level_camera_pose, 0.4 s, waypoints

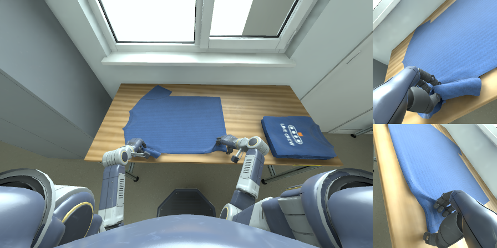R 221 704 295, 0 100 0, -65 0 76, 55, tips 15 14 124, 20 85 124, 4 82 124, -12 78 122, -27 80 109. L -252 671 268, 0 100 0, 0 0 -100, 0, tips 20 -47 121, 30 -56 126, 4 -51 124, -12 -48 122, -28 -49 110. Base. Head 0 56. Camera 1519, 0 83 56, 100 0 0
R555676324500600500435500576055t500500500i500500500m500500500r500500500l500500500 L437668317500600500500500400000t500500500i500500500m500500500r500500500l500500500 B500500500 E500500

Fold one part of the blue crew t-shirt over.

R556676323500600500435500576049t500502500i501494502m500498501r499500500l500501500 Lt500476486i489519491m501507496
